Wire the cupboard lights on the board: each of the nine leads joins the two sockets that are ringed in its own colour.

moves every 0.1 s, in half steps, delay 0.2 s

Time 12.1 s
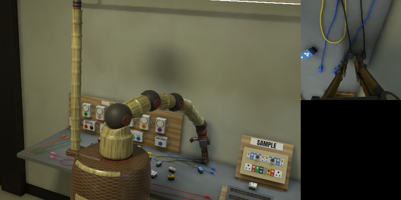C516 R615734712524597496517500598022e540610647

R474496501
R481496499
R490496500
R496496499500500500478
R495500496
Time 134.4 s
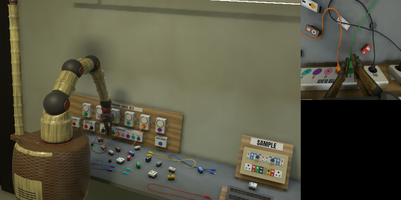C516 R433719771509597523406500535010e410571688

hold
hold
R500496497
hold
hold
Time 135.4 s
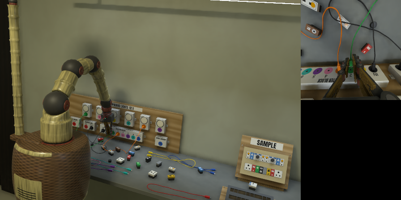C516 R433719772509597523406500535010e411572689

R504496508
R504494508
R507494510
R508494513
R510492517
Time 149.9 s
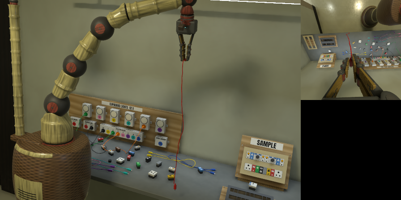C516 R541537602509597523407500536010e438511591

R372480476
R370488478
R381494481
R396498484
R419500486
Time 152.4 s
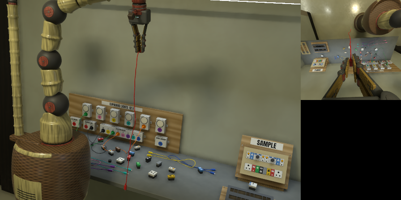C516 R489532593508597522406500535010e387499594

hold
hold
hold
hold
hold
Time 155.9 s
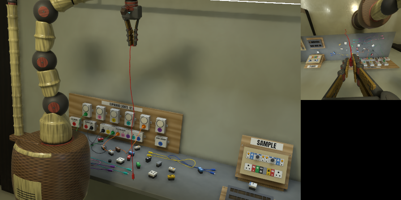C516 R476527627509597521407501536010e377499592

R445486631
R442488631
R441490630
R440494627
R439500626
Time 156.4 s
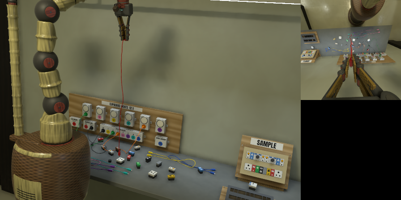C516 R463524661509597521407501536010e381499590

R434506622504500501500
R429516616
R424530595
R423548573
R425570535
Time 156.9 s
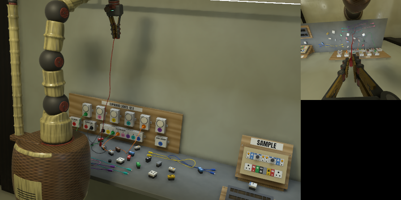C516 R446525694509597521407501536010e389499598

R429588506
R432602495
R434612502
R438616524
R440616543
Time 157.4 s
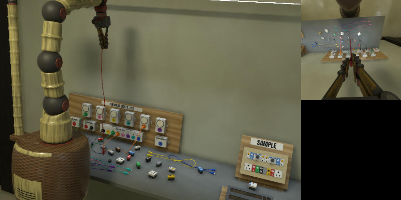C516 R427545704509597523407501536010e386500592

R441614558
R443610565
R445604569502498501500
R447600573
R451596578
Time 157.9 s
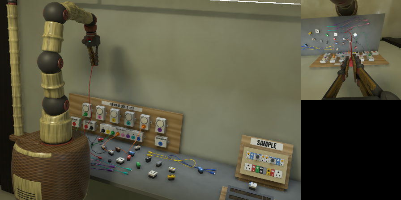C516 R411576717509597522407501536010e388501598

R453596582
R452598584
R452598584
R451600581
R451602575
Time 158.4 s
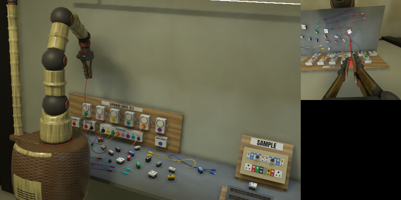C516 R397602738509597521407501536010e388506622

R449604571
R448604569
R449608564
R448610561
R446612557
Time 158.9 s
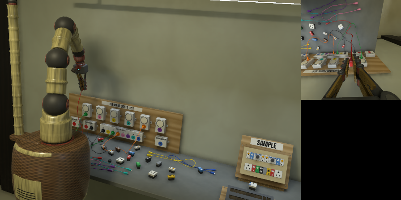C516 R383630759509597521407501536010e383518648

R446614555
R445616549
R446616545
R445616542
R445618542
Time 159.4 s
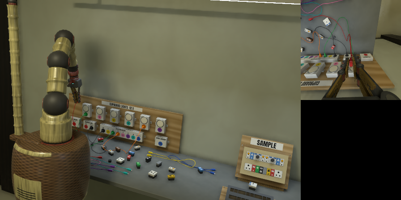C516 R368660775509597521407501536010e375537670

R447620543
R450620545
R454616550
R460612552
R470600555
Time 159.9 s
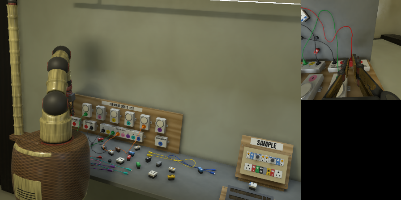C516 R353692787509597521407501536010e366563687

R482584556
R495558551
R507538542
R510514524
hold
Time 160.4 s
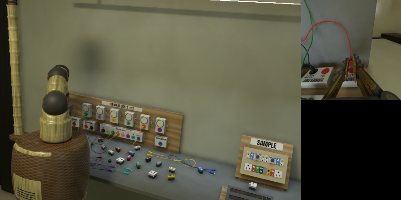C516 R345717801509597521407501536010e361593698

hold
hold
hold
hold
hold
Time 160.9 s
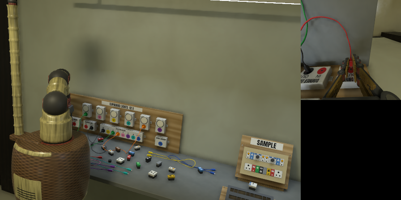C516 R346719804509597523407500536010e362598700

hold
hold
hold
hold
R502496497
R506494495
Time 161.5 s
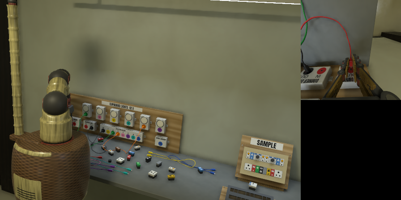C516 R346719805509597523407500536010e362598700

R506494495
hold
hold
R504496498500498500500
R507494500500496500500
R507494500
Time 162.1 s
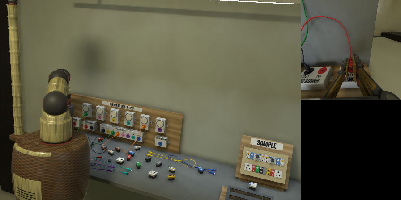C516 R347719805509597523407500536010e362598700

R506494502
hold
hold
hold
hold
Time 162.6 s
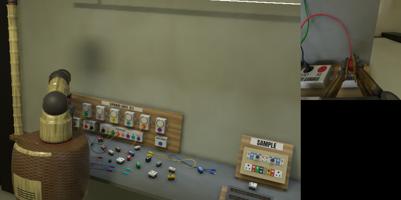C516 R348719806508597522406500534010e363599700

hold
R503496500
hold
R503496500
R503494500
hold
R504494498
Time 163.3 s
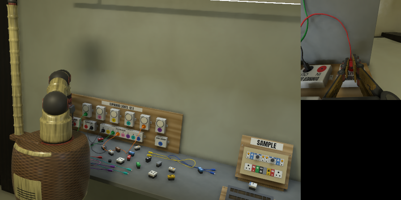C516 R348719806508597523406500534010e363600700

R503494500
R502496494
hold
hold
R501494496
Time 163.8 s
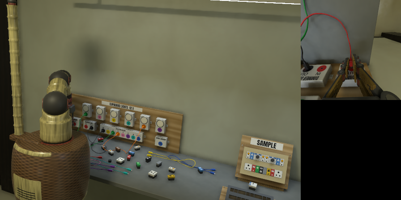C516 R348719807508597522406500534010e363600700

hold
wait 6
R501494491
R499492487
R500492493
R502492504
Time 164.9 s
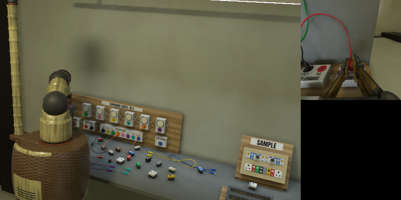C516 R348719806508597522406500534010e363599700

R506496509
R506496509
R507494510
R510492510
R510492510
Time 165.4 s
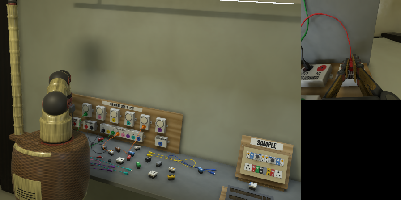C516 R348719807508597522406500534010e363600701

R512490514503500500500
R513490517
R511488515
R511488515
R511488513
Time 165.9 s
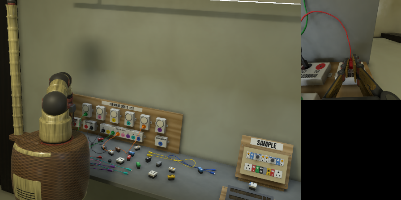C516 R348719809507598521406500533010e364604702

R508490506
R506492499
R503494492
R504494488
R504494488
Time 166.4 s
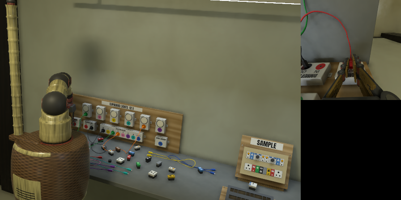C516 R348719809507597521406500533010e364604702

hold
hold
R500492493500500500500
hold
hold
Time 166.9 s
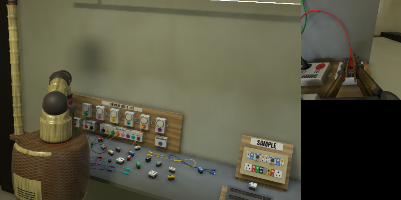C516 R349719809507597523406499533010e364600701

hold
R500492493500500500522
hold
hold
hold
hold
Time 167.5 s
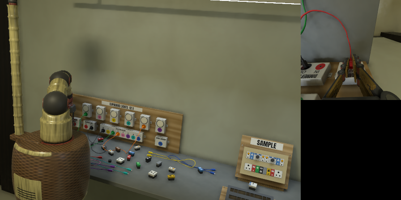C516 R349719809507597523406499533010e364601701

hold
R502498497
hold
hold
hold
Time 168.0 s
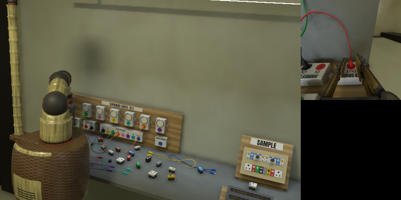C516 R348719808507597523406499533033e364601701

hold
hold
R498464486500502497500
R495430476
R489400470501502498500
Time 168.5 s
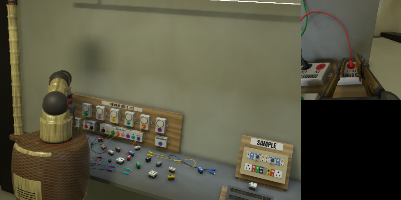C516 R348718808507597523406499533033e364601701

R494400461500506500500
R504416454500514500500
R521444441497526500500
R540474420497540500500
R559490404498552499500
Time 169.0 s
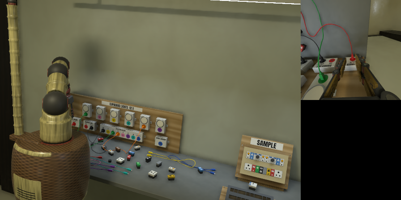C516 R348697799510597523408500540033e363578695

R569502394498564499500
R572506397500570500500
R574514401498572499500
R577520403498572499500
R578522406498570499500
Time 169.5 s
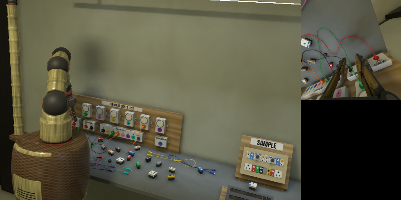C516 R363697775520597515441499581032e367562686

R581520405498564499500
R583514402498556499500
R584512400498546499500
R584508398500528500500
R585508396
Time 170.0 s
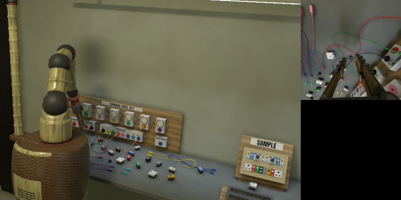C516 R384703750525597502494500600032e375557681

R583508395
R582512396
R582516396
R580522400
R570530410
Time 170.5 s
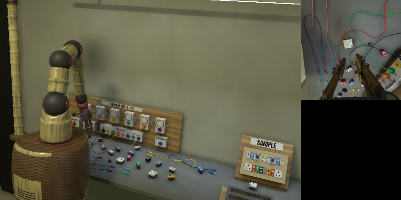C516 R406706724524597500502499600033e387549671

R559538424
R540544448
R525542469
R511526485
hold
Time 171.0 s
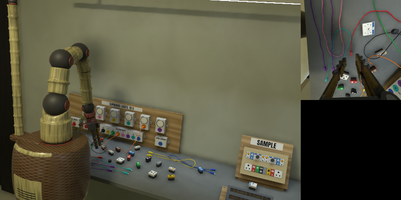C516 R422716705524597500502500600032e398552665

hold
hold
hold
hold
hold
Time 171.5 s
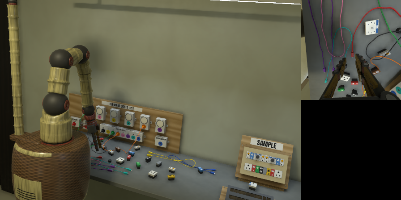C516 R422719704525597500502500600033e399555665

R501498498
R502498501
R502500501
hold
hold
hold
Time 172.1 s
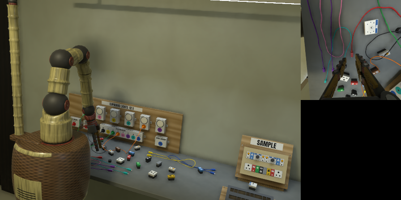C516 R423719705525597500502500600032e399555666

R502518504500502500490
R503540510
R503558510499502502500
R501560506
R501552498502502501500e504550525
R501536496
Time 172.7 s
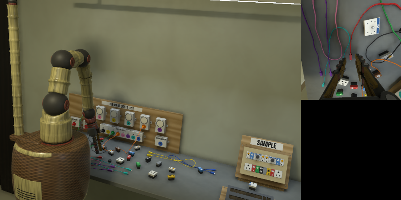C516 R423727707525597498503501600033e400562670

R500516497
hold
hold
R501504496500498500477
hold
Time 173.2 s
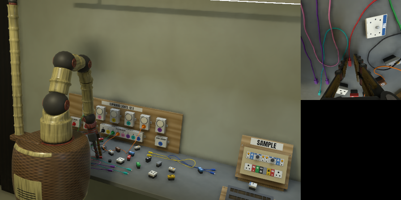C516 R423735707524597499504500600022e400569673

hold
hold
hold
hold
R499502492
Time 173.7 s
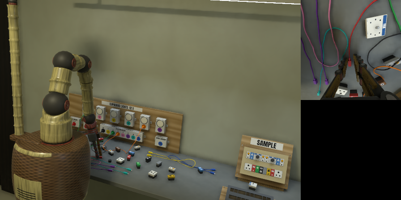C516 R423735708524597500504499600021e400570672

hold
hold
hold
hold
hold
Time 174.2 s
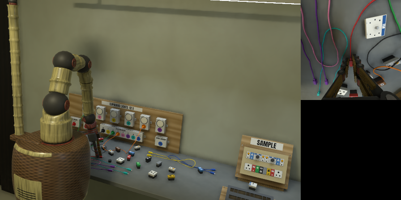C516 R423735708524597500504499600011e400570672

hold
hold
R498472496
R493440503500498500500
R480408520500488500500
R462398529500476500500
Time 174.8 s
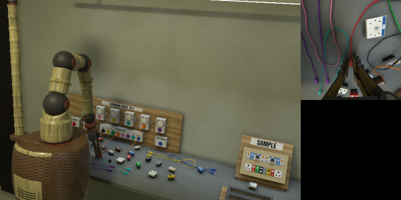C516 R422732708524597500503499600010e400568672

R442404547500460500500
R425418557499448502500
R413430558497438500500
R407436557499432502500
R404440551499428502500
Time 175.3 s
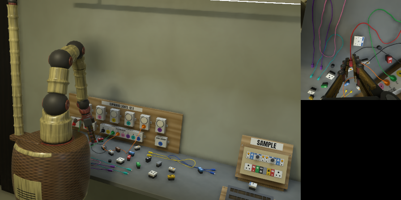C516 R408709719523597508471499596010e391549667

R403442549499428502500
R402444547502430501500
R400444549502434501500
R398446550499442502500
R397446551499454502500
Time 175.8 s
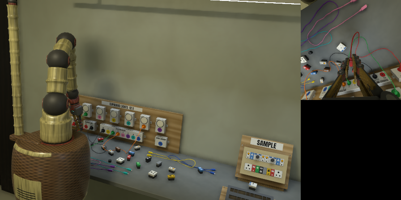C516 R383695732515597520420500561010e380538665

R393450553499472502500
R389454555502488501500
R389464555502496501500
R397478551
R424504541
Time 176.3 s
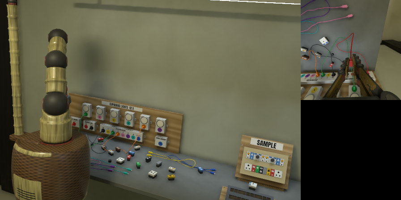C516 R354683747510597522407501536010e368534666

R456534530
R496564522
R532580523
R569576535
R593560552
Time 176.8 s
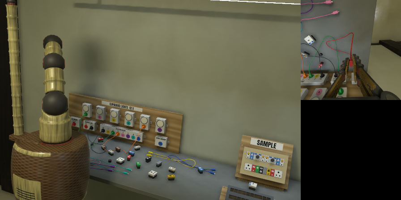C516 R341691756509597522407501536010e358544673

R604546565
R600544570
R577554571
R555566567
R538558570
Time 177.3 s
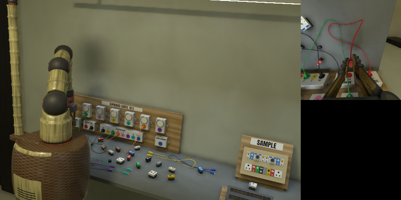C516 R364706773508597522407500536010e369559687

R535540572
R529520563
R523510546
R514500525
hold
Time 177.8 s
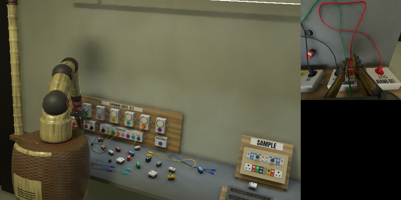C516 R373719791509597522407500536010e375578698

hold
hold
hold
hold
hold
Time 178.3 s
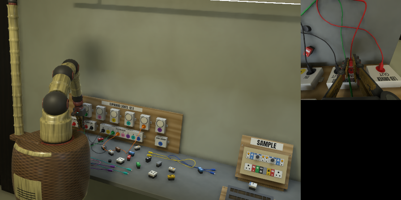C516 R374719793509597523407500536010e376581699

hold
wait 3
R501494496
hold
hold
hold
